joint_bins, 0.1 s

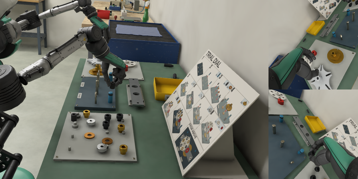R joints 110 44 -75 98 79 -74 29, 606 -102 109, -1 1 -100, 90 45 0, 11, tips 14 35 124, 24 60 125, 7 62 125, -10 42 56, -22 41 51. L joints 128 81 -89 97 102 -75 -9, 544 385 139, 0 0 -100, -89 45 0, 35, tips 15 -21 124, 23 -72 125, 6 -72 125, -10 -40 66, -21 -39 60. Torso joints 135. Base. Camera 576 -1062 505, 11 91 -40, 99 -8 9

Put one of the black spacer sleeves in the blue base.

129 117 127 127 123 125 138 0 128 128 128 128 128 128 128 128 128 128 128 128 128 129 128 128 128 128 128 128 128 128 95 128 128 128 128 128 128 128 128 128 128 128 128 128 128 128 128 128 128 128
